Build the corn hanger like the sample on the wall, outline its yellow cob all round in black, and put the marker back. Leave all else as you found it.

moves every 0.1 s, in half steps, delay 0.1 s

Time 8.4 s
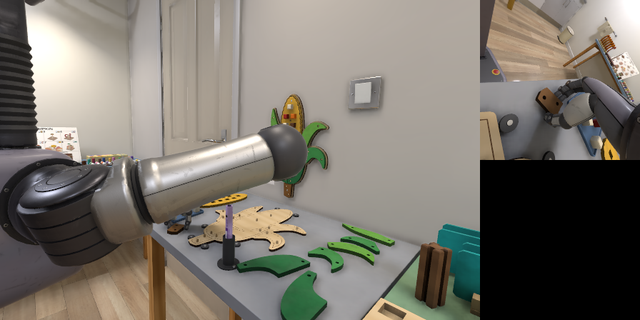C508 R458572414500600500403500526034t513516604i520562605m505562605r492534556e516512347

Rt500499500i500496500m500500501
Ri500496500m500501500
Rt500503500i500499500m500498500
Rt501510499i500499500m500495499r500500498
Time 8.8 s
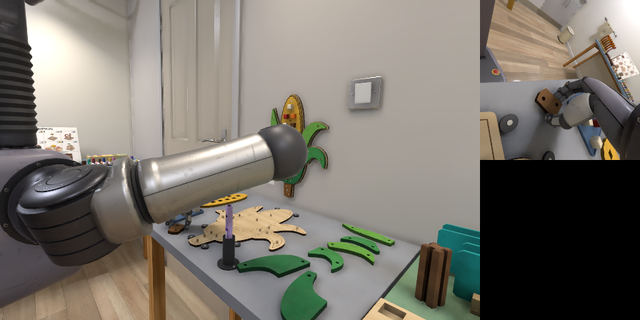C508 R458572414500600500403500526033t513515604i520559605m505561605r492534556e516512347

R497500501t501516497i499496499m500493498
Rt501516496i499494498m500493497r500500497
Rt501516496i499492498m499491497
Rr500500498
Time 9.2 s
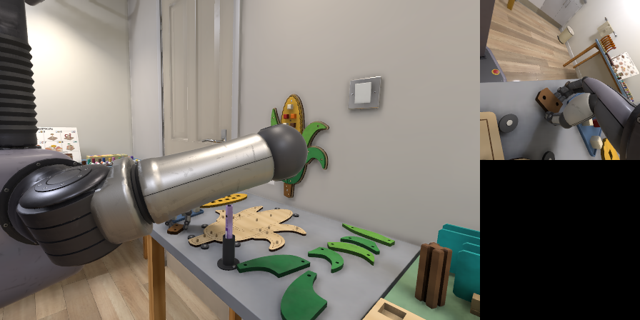C508 R458572414500600500403500526029t513518604i520559605m506560605r492534553e515512347

Rr500500498
Rr500500498
hold
Rr500500498
hold
R498492499
R498476499t500516497r500501498
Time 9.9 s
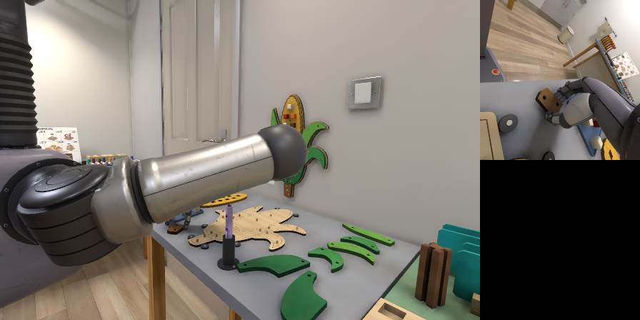C508 R458572414500600500403500526029t513518604i520559605m505560605r492534550e515512347

R506456494500508500500
R518436485500522500500
R544440467500542500500
R572460446500560500500t501516496r500501499
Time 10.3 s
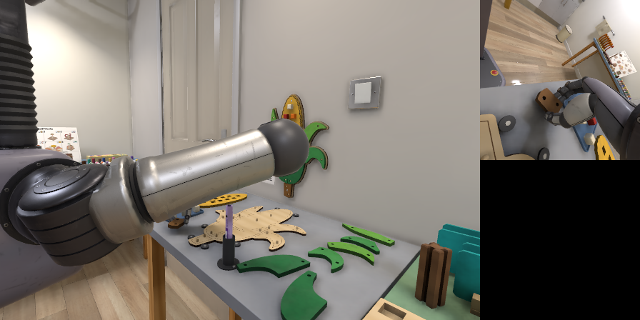C508 R459566413500600500405500530029t512518605i520559605m505560605r492535548e516510344

R588486433500570500500e523514354
R590506429500570500500
R572522442500556500500
R547532462500538500500
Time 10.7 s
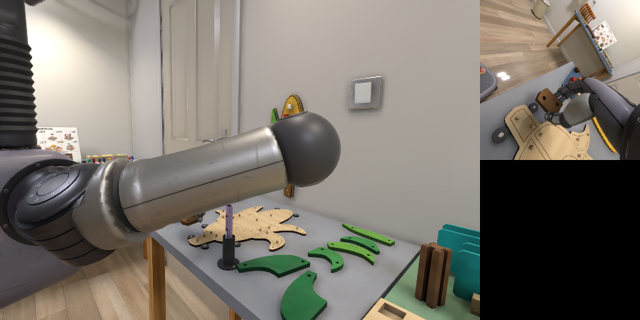C508 R473562403500600500422500563029t513518605i520559605m505560605r492536547e519510322

R522532481498520499500
R508520493
hold
hold
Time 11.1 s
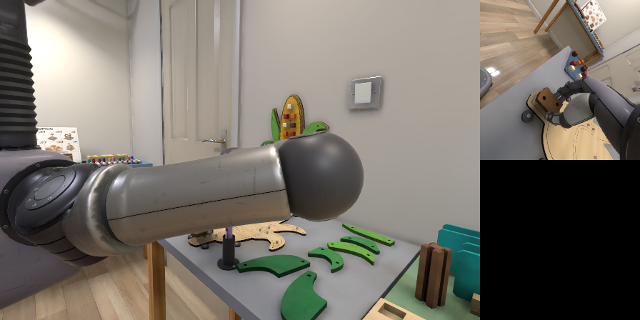C508 R479567398500600500434500575029t513518605i520559605m505560605r492536547e519515312

hold
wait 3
R497502501
R497506501501498498500
R497510501
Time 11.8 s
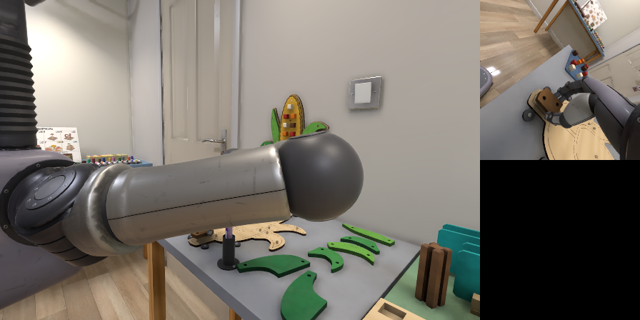C508 R479567398500600500434500575029t513518605i520559605m505560605r492536547e519515312

R497510501
R497510501
R497510501
R497510501
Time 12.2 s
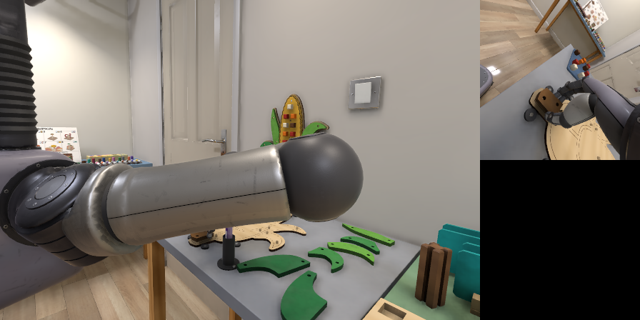C508 R479569398501600500434500575029t513518605i520559605m505560605r492536547e519515312

R497510501
hold
R500504500
hold
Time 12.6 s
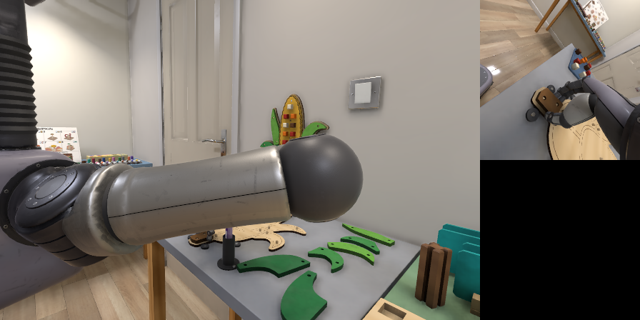C508 R479570398501600500433500575029t513518604i520559605m505560605r492536547e520515313

R500502500
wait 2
R497500501t500508498i500496499m500496499
R497498501t500501500i500499500m500499500
Rt500499500i500502500m500502500
Rt500498500i500503500m500503500
Rt500497500i500504500m500504500
Rt500495500i500506500m500506500r500499502
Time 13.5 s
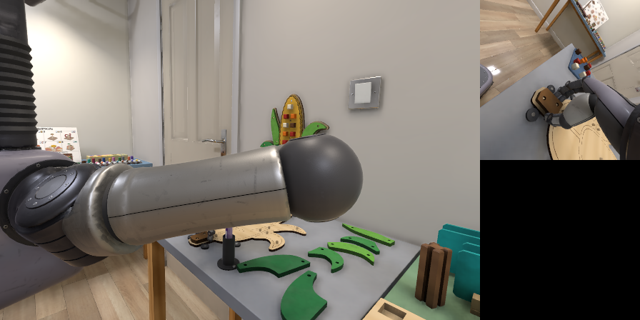C508 R479570398501600500434500575034t512515605i520561605m505562605r492536547e520515313

Rr500499504
Rr500499505
Rt500499500r500499505
R500488500t500493500i500508500m500507500r500499504
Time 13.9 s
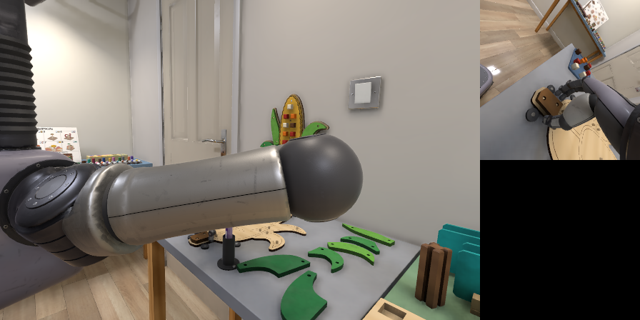C508 R479570398501600500434500575044t512511605i520567605m505567605r492535551e520515313

R501470498t500485500i500516500m500515500r500499503
R515452490t500485500i500516500m500515500r500500502
R539442476501498498500
R567448459500496500500i500503500
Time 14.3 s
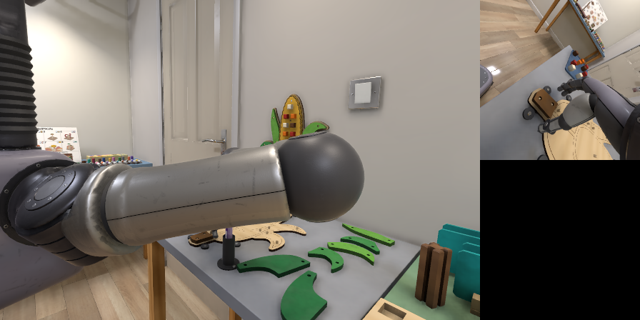C508 R480565397501600500433500575074t512496605i520583605m505582605r492534555e519515312

R589462444500494500500
R603476436500492500500
R608486430500492500500
R607490425498490499500
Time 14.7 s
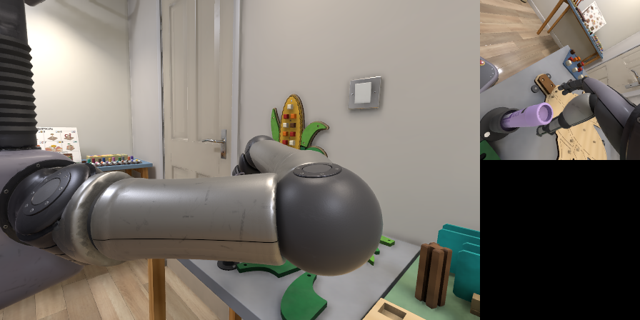C508 R496559387501600501431500572077t512494605i520584605m505584605r492534555e517521300

R600494416497490501500
R592498407498490499500
R581504397498490499500
R571508391498490499500e467556449
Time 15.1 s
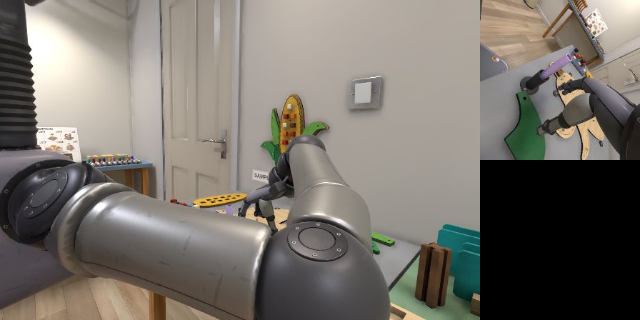C508 R513558373500600501427500568077t512494605i520584605m505584605r492534555e514531291

R565510385498492499500
R558514388497492501500
R553518399
R541526420498496499500
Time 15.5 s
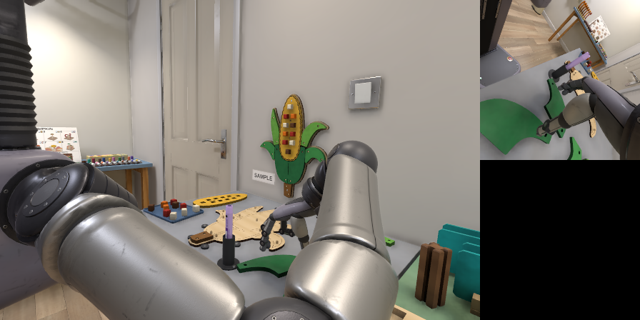C508 R524560353500600501423499564077t512494605i520584605m505584605r492534555e508541282

R527532449
R513530473498498499500
R505520491
R501508498
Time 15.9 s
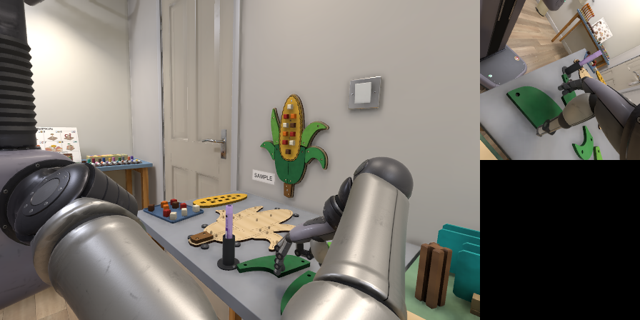C508 R528565344500600501423499563077t512494605i520584605m505584605r492534555e504545279

hold
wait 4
R502512501
R503524499500502500500
R504534498
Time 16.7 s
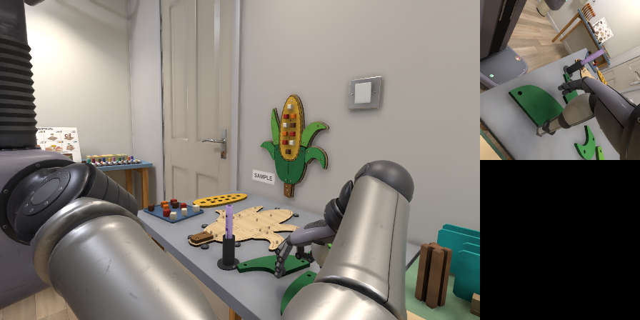C508 R528566344500600500422500563077t512494605i520584605m505584605r492534555e504546279

R501532498
R500522500
hold
R499502502
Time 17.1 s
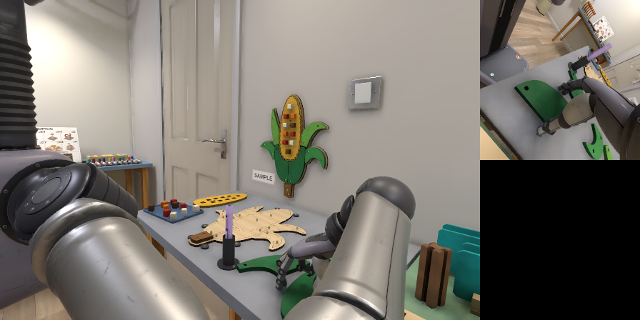C508 R529571344500600500423500564077t512494605i520584605m505584605r492534555e502547278

hold
hold
Rt500504500i500495500m500495500
hold
Rt500504500i500496500m500495500
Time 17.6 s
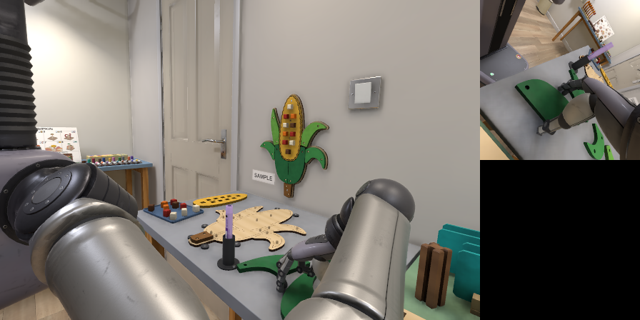C508 R529572344500600500423500564072t512497605i520581606m505581605r492534555e502547278

Rt500503500i500496500m500495500
Rt500504500i500496500m501495500
Ri500496500m501495500
Rt500503500i500496500m500495500
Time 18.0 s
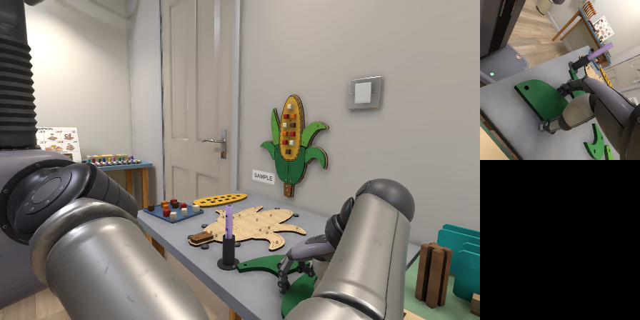C508 R529572344500600500423500564062t512501605i520575605m505576605r492534555e502547278

Rt500498500i500496500m500501500
Rt500499500i500501500m499500500
Rt500507501i500499500m500497500
Rt501514500i500495500m500494499r500500498
Rt501518500i500492500m500491499
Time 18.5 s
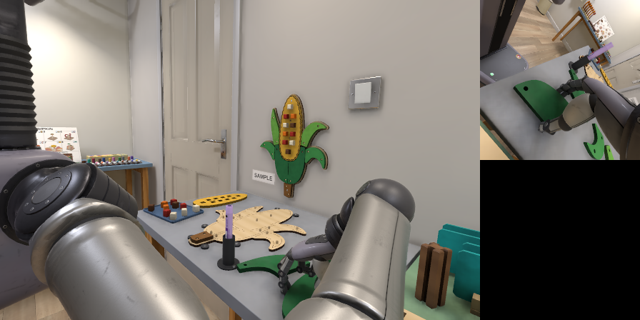C508 R529572344500600500423500564062t512500605i520574605m505575605r492534555e502547278

Rt500516500r500500497
Ri499492500m500491499
Rr500500498
Rr500500498
hold
Rr500500498
R499496502
R499484502r500501498
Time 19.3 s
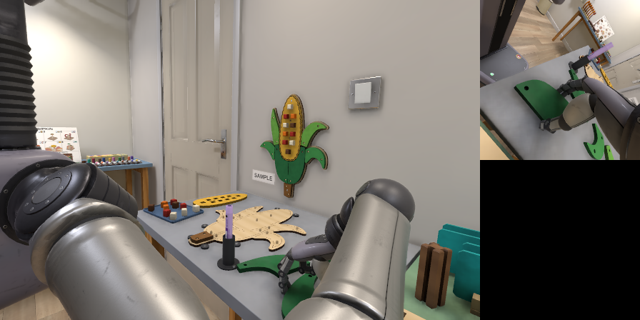C508 R529572344500600500423500564059t512502605i520573605m505574605r492534550e502547278

R498468503
R494448519
R486436541r500501499
R478442575498502499500
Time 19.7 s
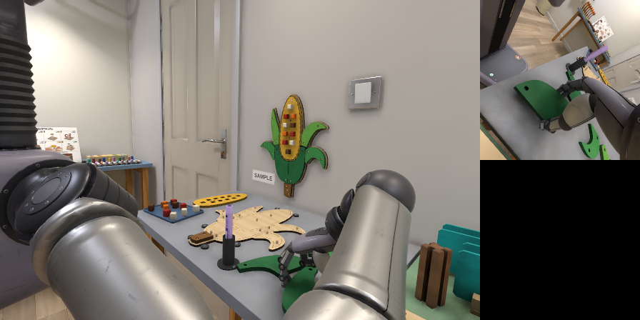C508 R529568344500600500423500564059t512502605i520573605m505574605r492535548e503546278

R472458603
R465476623500502500500
R461486630500502500500
R458490630502504501500
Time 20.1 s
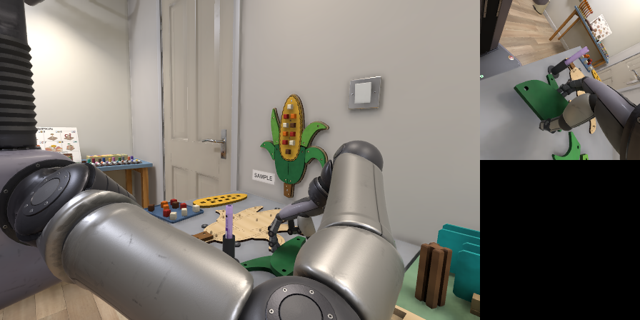C508 R525559360500600500424501564059t512502605i520573605m505574605r492536548e511536286

R454492630
R447496626
R436500622
R423506615503504499500
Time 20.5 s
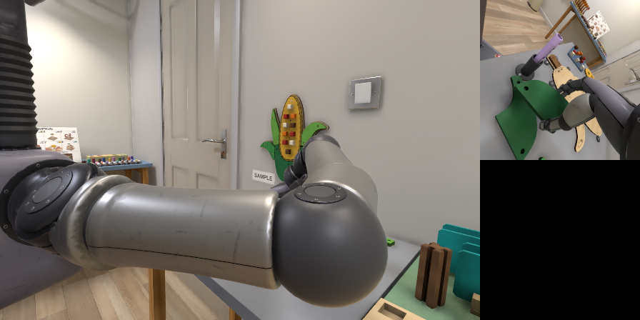C508 R518558382500600500425500566059t512502605i520573605m505574605r492536548e517523299

R414510608
R407512604502504501500
R407512599
R413514593
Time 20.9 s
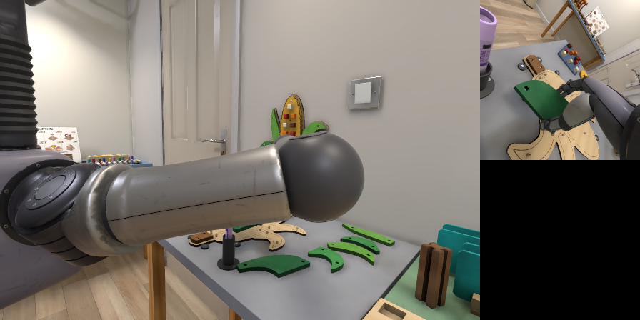C508 R505559401500600500426500567059t512502605i520573605m505574605r492536548e519514314

R423520583500502500500
R445526561
R465532538
R484524516
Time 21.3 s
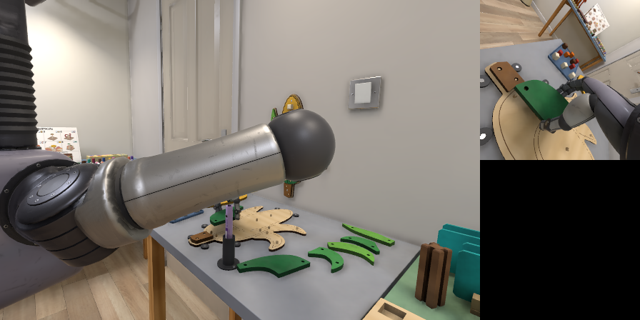C508 R492563415500600499426501568059t512502605i520573605m505574605r492536548e518508329

R493512505
R497502501503500499500
R496500500
hold
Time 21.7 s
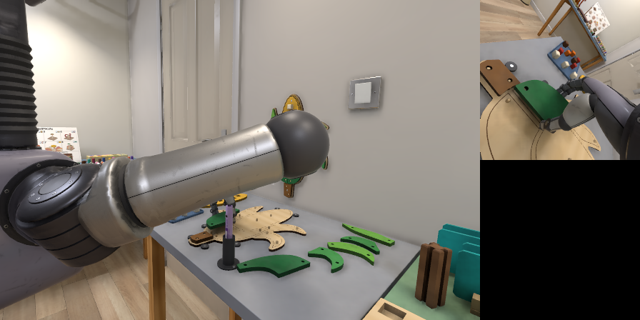C508 R490566418500600500427500568059t512502605i520573605m505574605r492536548e518508332

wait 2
R497500501
R497504501502502501500
R497510501
R497512501502502501500
